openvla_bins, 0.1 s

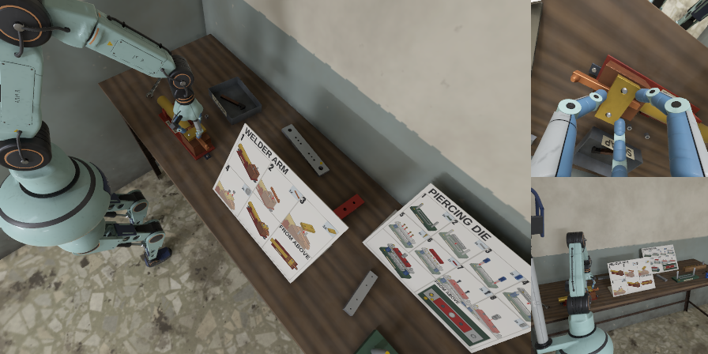R -262 -174 1021, -5 49 87, -64 -68 35, 49, tips 0 -29 151, 30 17 147, -29 17 147. Base. Camera 930, 6 -48 -88

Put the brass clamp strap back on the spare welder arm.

128 129 130 128 128 128 62 128 128 128 128 128 128 128 128 128 128 128 128
